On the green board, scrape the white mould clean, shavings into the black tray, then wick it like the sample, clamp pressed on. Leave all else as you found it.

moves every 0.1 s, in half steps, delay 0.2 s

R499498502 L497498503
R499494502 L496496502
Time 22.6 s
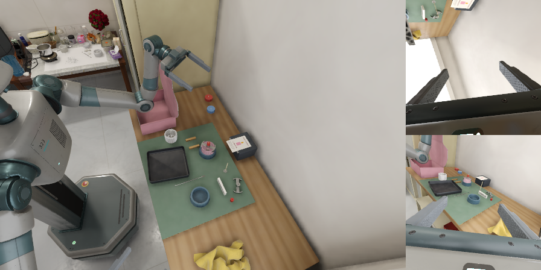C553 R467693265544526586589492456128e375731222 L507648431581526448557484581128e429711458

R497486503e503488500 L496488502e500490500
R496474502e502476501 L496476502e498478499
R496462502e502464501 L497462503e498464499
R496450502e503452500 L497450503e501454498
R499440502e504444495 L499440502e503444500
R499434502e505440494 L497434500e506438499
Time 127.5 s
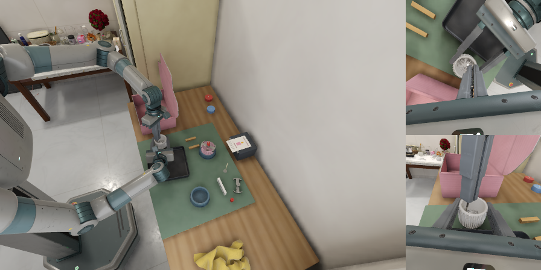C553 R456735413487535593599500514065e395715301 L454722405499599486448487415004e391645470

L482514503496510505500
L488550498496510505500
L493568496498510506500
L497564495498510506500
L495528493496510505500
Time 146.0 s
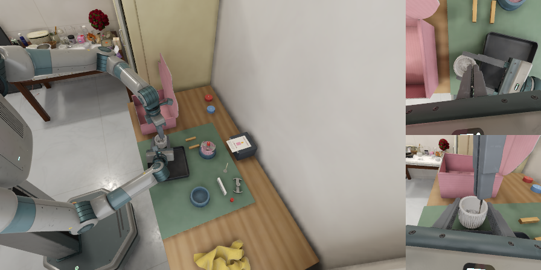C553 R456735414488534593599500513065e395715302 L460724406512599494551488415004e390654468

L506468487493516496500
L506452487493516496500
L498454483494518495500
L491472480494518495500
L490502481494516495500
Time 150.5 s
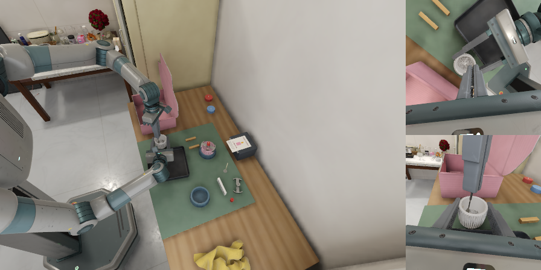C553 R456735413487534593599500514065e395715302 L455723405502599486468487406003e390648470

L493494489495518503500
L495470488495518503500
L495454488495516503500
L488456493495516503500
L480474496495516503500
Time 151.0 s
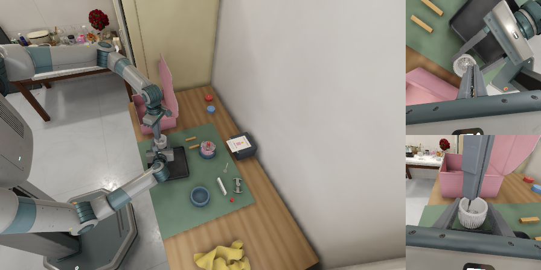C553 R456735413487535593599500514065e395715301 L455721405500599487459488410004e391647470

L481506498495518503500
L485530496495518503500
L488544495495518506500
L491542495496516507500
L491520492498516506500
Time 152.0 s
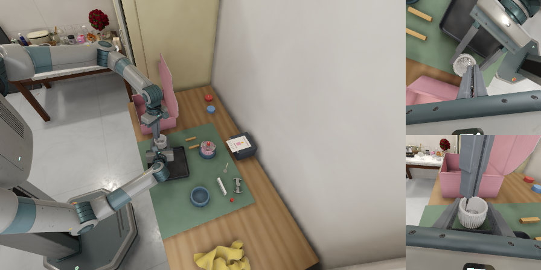C553 R455735413487535593599500514065e395715301 L453721405496599487440488421004e392645470

L482514503495516503500
L487548500496516505500
L488568498498516506500
L493566496498516506500
L491530495498518506500
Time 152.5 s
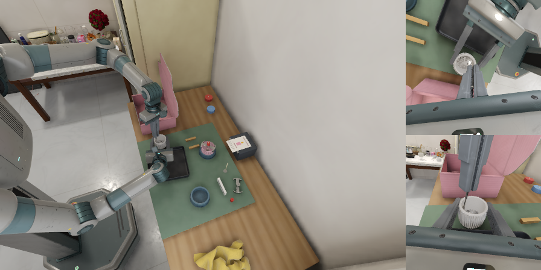C553 R455735413487534593599500514065e395715302 L452724406496599487432488428004e391646470

L489494494498516506500
L489480494498512506500
hold
hold
hold
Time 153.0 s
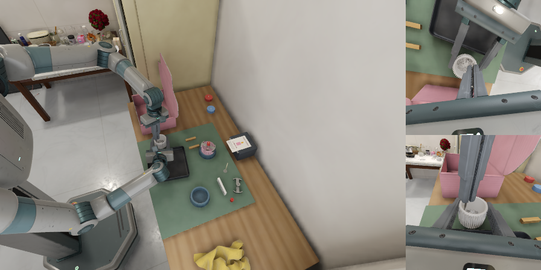C553 R455735413487535593599501514065e395715302 L452726406495599489426489434003e392647469

hold
L490476497495506506500
L488460498495510506500
L488460498495514506500
L488478498498516506500
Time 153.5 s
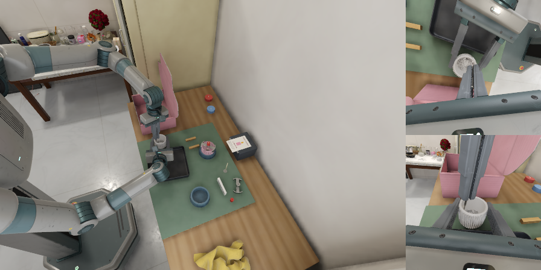C553 R455735413486535593599501514065e395715302 L452724407494599488424488436004e392646470

L491508498498516506500
L491534498498516506500
L490548500498516506500
L492548501498516506500
L490522500498514506500
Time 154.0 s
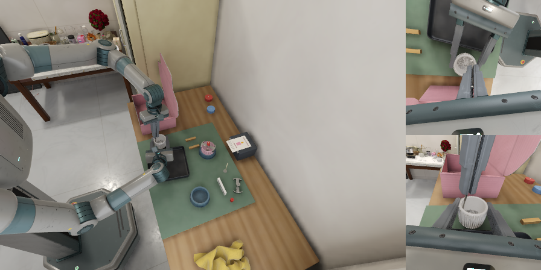C553 R455735413486534593599500514065e395715302 L451725407493599489418488444003e393646469

L489494501498514506500e507490498
L489466501499516504500
L487448503498516506500
L489454501499516507500
L489476501498516506500
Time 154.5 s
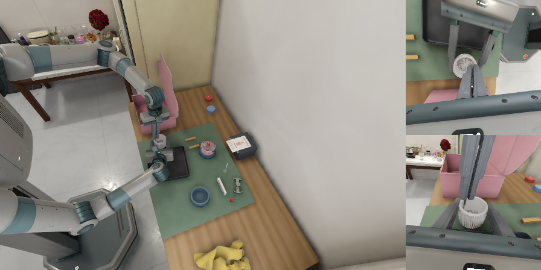C553 R455735413486534593599501514065e395715302 L451724408492599490413488453004e393645469

L490508500499516504500
L492534501499516504500
L490548502501514506500
L492548504499514507500
L490522502499514507500
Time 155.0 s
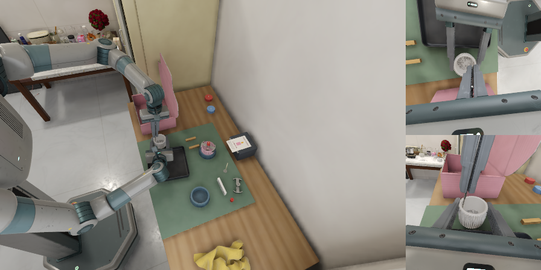C553 R455735413486534593599500515065e395715302 L451725408491599491408488462003e393645469

L490492502499516504500
L489466504499518504500
L489450504501518506500
L489456504501518506500
L490476502501518506500
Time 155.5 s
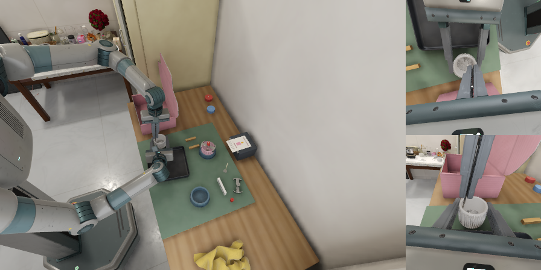C553 R455735414486534593599501515065e395715302 L451724409490599492405488472004e394644469

L492506504499520507500
L493526505499520507500
L492530506502520507500
L492518506501518506500
L491492505501518506500e511486496
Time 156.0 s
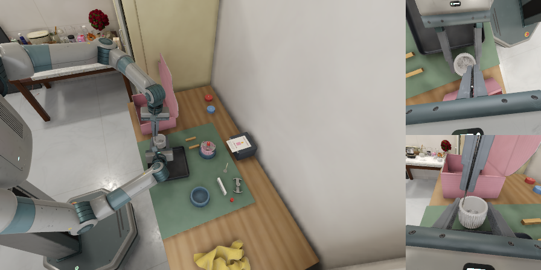C553 R455735414486534593599500515065e395715302 L451724410488599494402487484003e395644468

L491472505501518506500
L491470508502520504500
L492480506503520505500
L492508506503520505500
L494526508502518507500
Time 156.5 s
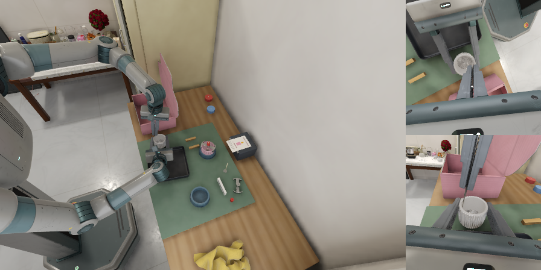C553 R455735414486534593599501515065e395715302 L450721411488599495401488497003e395641469

L495530509502518507500
L494520508502520504500
L492494506502520504500
L492472506502520504500
L492470509503518505500
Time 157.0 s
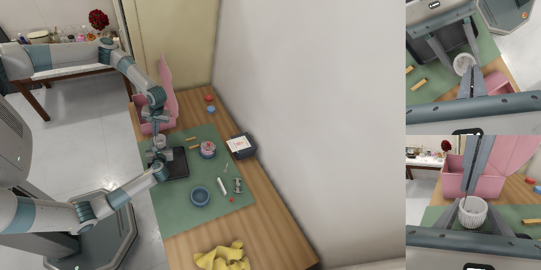C553 R455735414486534593599501515065e395715302 L451725411487599497401488510003e396642468

L494480508503518505500
L494508508503518505500
L495526509503518505500
L497530510505512504500
hold
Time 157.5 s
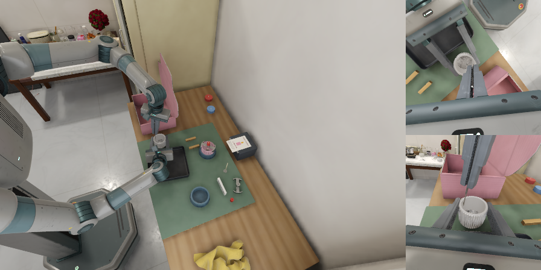C553 R455735414486534593599500515065e395715302 L451723412487599499403487523003e397640468

hold
hold
hold
L503504500503502503500
L511502496503498500500
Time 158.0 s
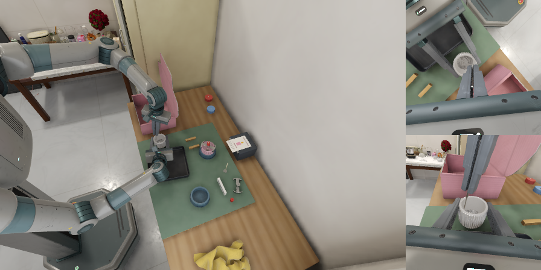C553 R455735414486534593599500515065e395715302 L451725413487599500404488525003e397641467

L512496495501486498500
L509488495501470496500
L504484495501458496500
L501484498501454496500e491494511
L500484497501452496500
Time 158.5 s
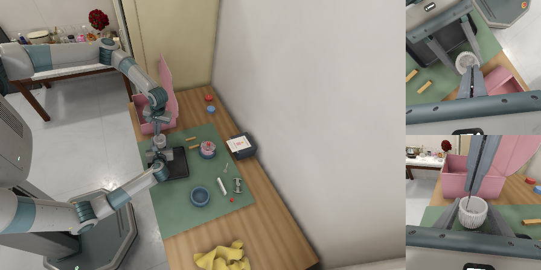C553 R455735414486534593599500515065e395715302 L453724412488599500401488511003e397642467

L501482498501452496500
L501482498501452496500
L501482498501452496500
L501482498501452496500
L501482498501452496500
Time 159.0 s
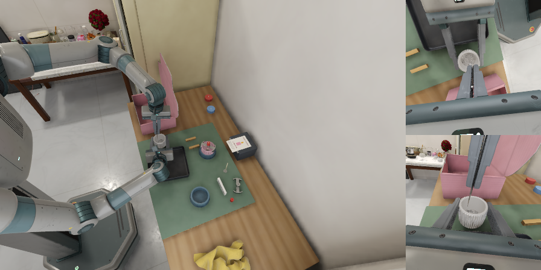C553 R455735414486534593599500515065e395715302 L453721412492600497403492476003e395641469

L501482498501454496500
L501484498501454496500
L501484498501452496500
L501484498501452496500
L501482498501452496500
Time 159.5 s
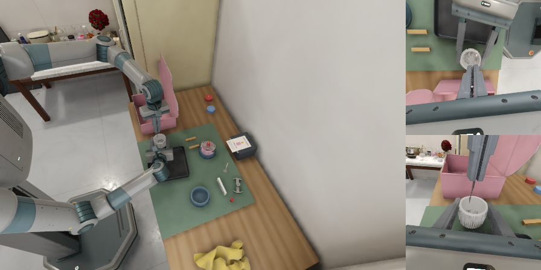C553 R455735414486534593599500515065e395715302 L453717412497600496417495444003e393641471

L501482498501452496500
L501484498501452496500e496496505
L504484498501452496500
L504486498501452496500
L509486495501456496500
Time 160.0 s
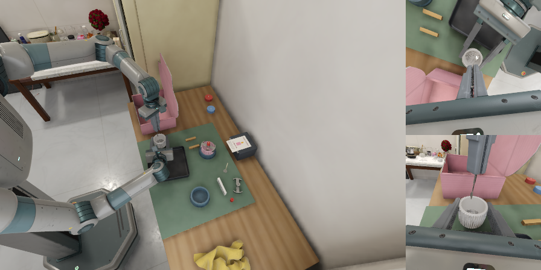C553 R455735414486534593599500515065e395715302 L454714412502600496442498418003e391641472

L531486481501466496500
L559484466501480498500
L582486454
L593488447
L586490449
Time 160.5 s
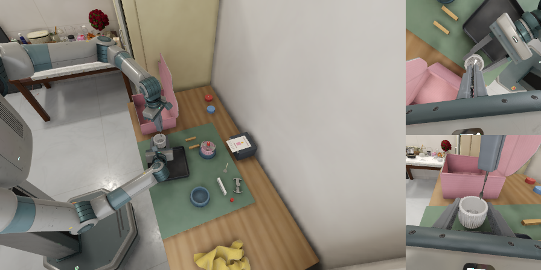C553 R455735414486534593599500515065e395715302 L464711406504600498462500407003e398641467

L571492458
L544494472
L521496487
hold
hold
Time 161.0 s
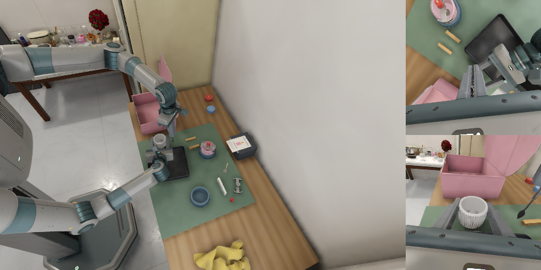C553 R455735414486534593599500515065e395715302 L476710400504600498462500407003e408640456

hold
L500474500
L506450505
L528436526e510456503
R504504498 L548440545
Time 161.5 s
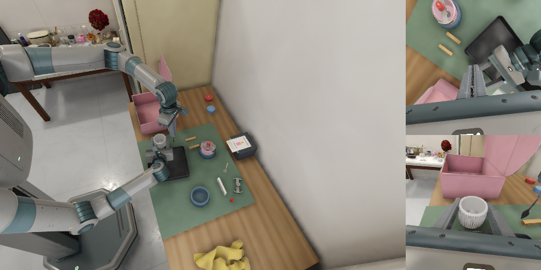C553 R455735414486534593599500515065e395715302 L476706400505600498462500407003e408639456

R504484495497502500500 L559448554
R505460494496504505500 L554462550
R503438487494506516500e505498507 L536476532
R501430480494508532500e507496511 L514486514
R502438466494510542500e508496506
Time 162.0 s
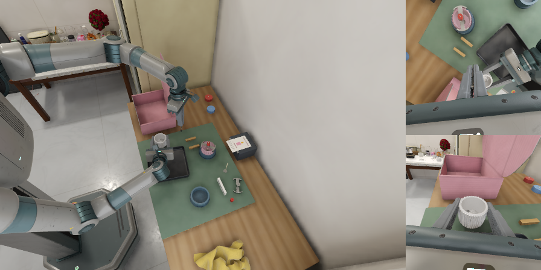C553 R456731413487536592599504513065e395715302 L487697409504600497462499407003e411631456

R508454452491512545500
R513470438491512545500
R516482430491512545500
R514486426493512546500
R514488426493512546500e509502479
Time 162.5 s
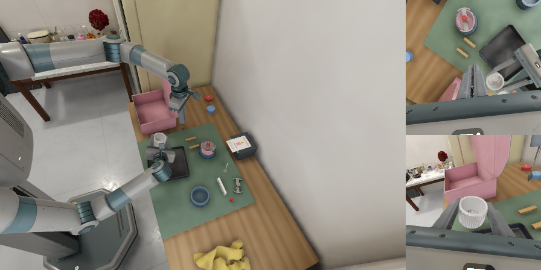C553 R458722403483536592594535503065e397715300 L487696410505600498462500407003e411631456

R516490425493512546500e509502479
R514494426491512545500e511500480
R514500433490512546500
R513504443490514546500
R509506461491514545500
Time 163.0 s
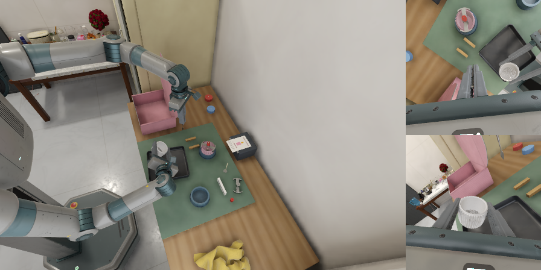C553 R461720388479535591576565492065e398716295 L487696410505600498462500407003e411631456

R505506478491516545500
R500506490490516544500
R501506496490518544500e498498519
R501506496490518544500
R500508497490516544500
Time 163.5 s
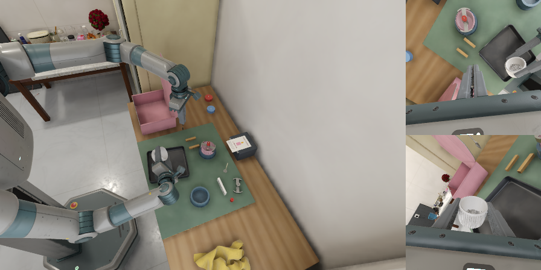C553 R463722383478534591549585480065e398716295 L487696410505600498462500407003e411631456

R500508497490516544500
R500506497490516544500e499496520
R500506497490518544500
R500508497490516544500
R498508499491516545500
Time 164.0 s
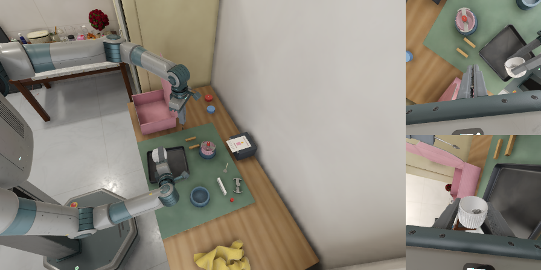C553 R463724382479534592516594469065e396715298 L487696410505600498462500407003e411631456

R497506497493514546500
R497504497493514546500e505500497
R495504496494514545500
R495504496496514546500
R495504496496514546500
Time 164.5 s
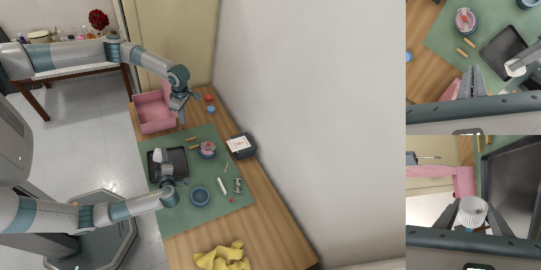C553 R463726382477532592480591464065e396715300 L487696410505600498462500407003e411631456

R494504498496512546500
R494504498496512546500
R497504497496512546500e502500501
R497504497496514546500e503502484
R495504496496514546500
